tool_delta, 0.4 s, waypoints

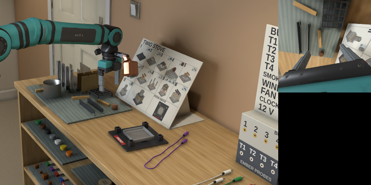R -101 694 1851, 1 100 0, 57 -1 82, 98. Base. Camera 795, 2 36 93, 100 -4 0

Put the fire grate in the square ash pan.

R580551515500501535500 B500500500
